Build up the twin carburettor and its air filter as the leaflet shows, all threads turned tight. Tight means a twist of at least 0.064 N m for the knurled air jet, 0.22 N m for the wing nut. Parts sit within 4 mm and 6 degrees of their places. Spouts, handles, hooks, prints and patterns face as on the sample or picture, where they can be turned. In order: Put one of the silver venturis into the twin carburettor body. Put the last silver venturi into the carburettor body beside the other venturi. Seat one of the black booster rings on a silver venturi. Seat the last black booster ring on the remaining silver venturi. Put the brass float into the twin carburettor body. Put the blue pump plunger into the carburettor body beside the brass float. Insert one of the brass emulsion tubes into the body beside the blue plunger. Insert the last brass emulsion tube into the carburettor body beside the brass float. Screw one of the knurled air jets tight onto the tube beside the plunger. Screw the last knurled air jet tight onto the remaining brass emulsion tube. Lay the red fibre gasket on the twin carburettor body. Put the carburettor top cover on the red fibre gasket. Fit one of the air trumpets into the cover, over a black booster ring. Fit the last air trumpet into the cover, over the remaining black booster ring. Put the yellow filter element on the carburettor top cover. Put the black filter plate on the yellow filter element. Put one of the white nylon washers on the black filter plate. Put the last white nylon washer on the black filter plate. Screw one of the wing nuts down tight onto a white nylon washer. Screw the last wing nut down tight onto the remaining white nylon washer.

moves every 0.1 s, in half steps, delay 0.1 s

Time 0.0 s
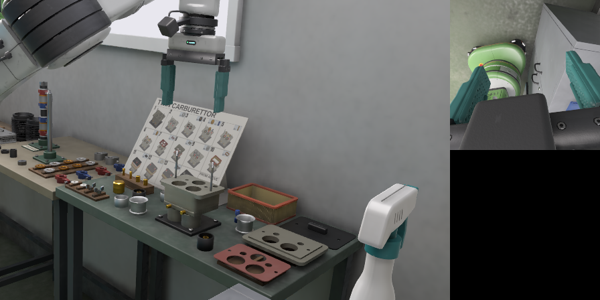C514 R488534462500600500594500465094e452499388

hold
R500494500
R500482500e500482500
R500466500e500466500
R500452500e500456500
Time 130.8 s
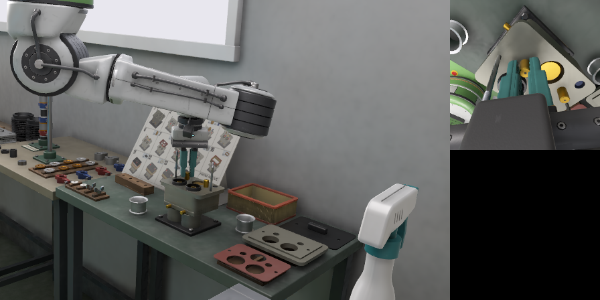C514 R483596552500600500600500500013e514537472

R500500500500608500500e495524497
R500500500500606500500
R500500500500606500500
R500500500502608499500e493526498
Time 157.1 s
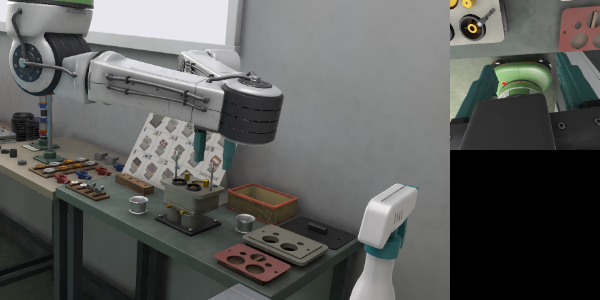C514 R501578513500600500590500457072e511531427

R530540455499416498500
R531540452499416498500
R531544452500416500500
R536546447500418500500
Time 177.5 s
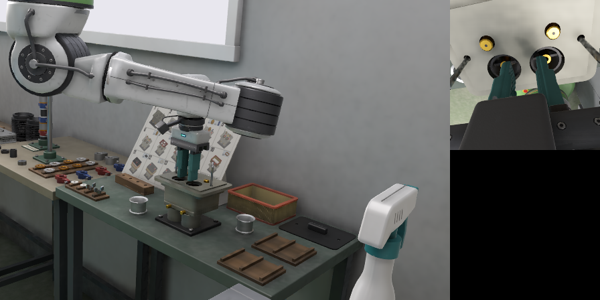C514 R484590540500600500577500436036e517529460

R555440541500460500500
R568462542500440500500e501468523
R573490534500428500500e500480515
R576512520500424500500e500494506
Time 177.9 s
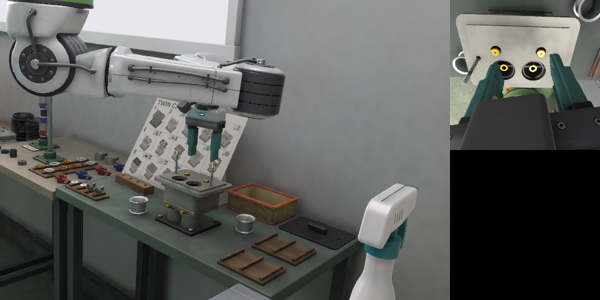C514 R495580547500600500591500459058e517523464

R577522499500422500500
R576524480502422499500
R573528460502426499500
R567534447501432497500e499510444
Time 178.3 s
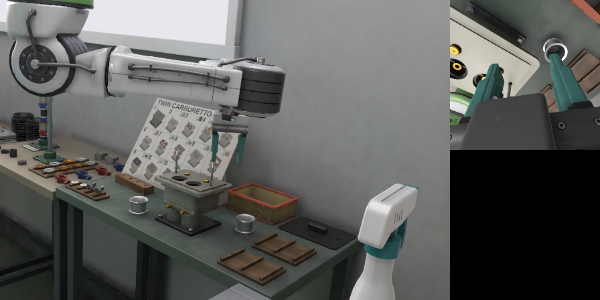C514 R513584547499600500598501520058e517524459

R553554443499450498500
R539572452499472498500
R525586467500488500500
R512586479
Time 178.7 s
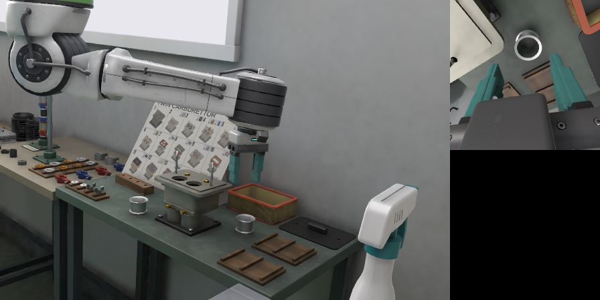C514 R522594537500600500588500548058e517528452

R505574490e493538498
R501554496e496522499
R499530498
R500512500
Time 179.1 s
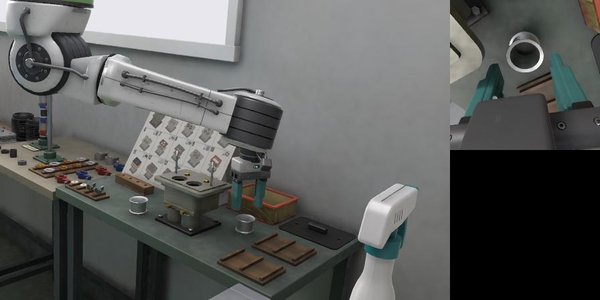C514 R524611534500600500587500549058e515537450

hold
R500500500
hold
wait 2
R498512501
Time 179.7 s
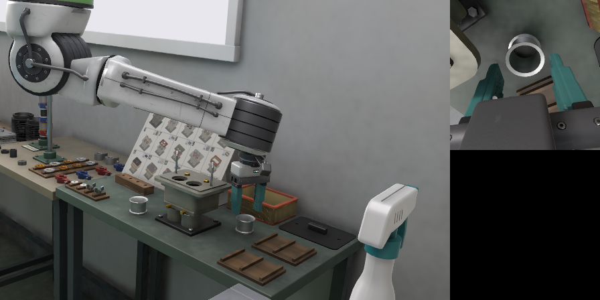C514 R524612534500600500587500549058e515538450

R498524501
R500528500
R501524497
R499516498
